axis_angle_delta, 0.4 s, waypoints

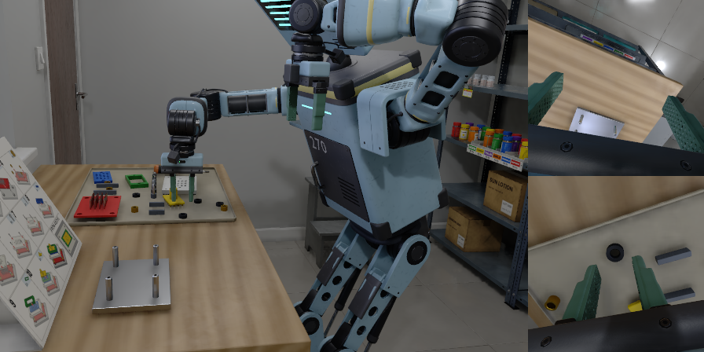R 505 -90 65, 0 0 -100, 96 -27 0, 36. L 331 277 338, 0 0 -100, 0 100 0, 110. Base. Camera 801 1198 491, -37 -89 -26, -93 37 5

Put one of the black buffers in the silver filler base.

right position: -0.2 0.0 -4.4; rotation: -0.08 0.97 0.21 0.1
left position: 0.0 0.0 0.0
base: 0.0 0.0 0.0
